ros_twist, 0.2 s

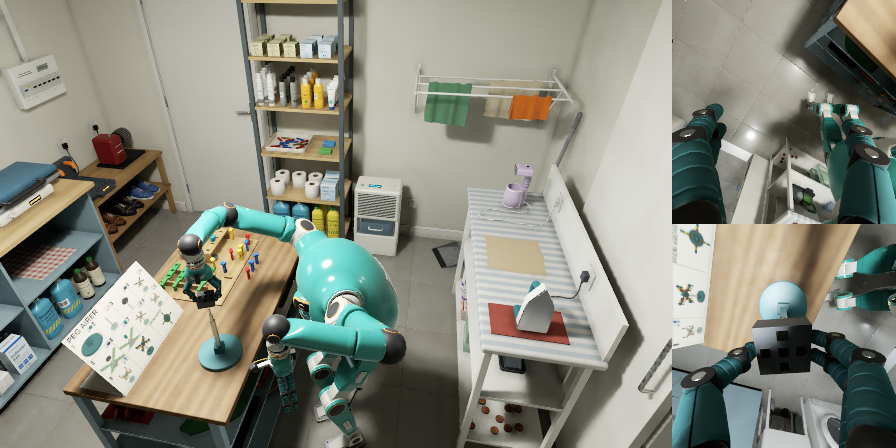R 490 -13 1135, -1 -1 -100, -99 16 1, 53, tips 0 -36 145, 12 34 147, -12 34 147. L 321 421 1130, 0 0 -100, 0 -100 0, 126, tips 0 75 145, 12 -74 147, -12 -74 147. Base. Camera 418 1154 2201, -28 -77 -58, -94 35 -2

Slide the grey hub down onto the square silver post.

right_twist: {linear: {x: 0.029, y: 0.138, z: -0.066}, angular: {x: 0.01, y: -0.02, z: -0.24}}
right_gripper: {position: 0.038}
right_thumb: {thumb_x: 0.000, thumb_y: 0.000, thumb_z: 0.000}
right_index: {index_x: 0.000, index_y: 0.000, index_z: 0.000}
right_middle: {middle_x: 0.000, middle_y: 0.000, middle_z: 0.000}
left_twist: {linear: {x: 0.000, y: 0.000, z: 0.000}, angular: {x: 0.00, y: 0.00, z: 0.00}}
left_gripper: {position: 0.126}
left_thumb: {thumb_x: 0.000, thumb_y: 0.000, thumb_z: 0.000}
left_index: {index_x: 0.000, index_y: 0.000, index_z: 0.000}
left_middle: {middle_x: 0.000, middle_y: 0.000, middle_z: 0.000}
cmd_vel: {linear: {x: 0.000, y: 0.000}, angular: {z: 0.00}}
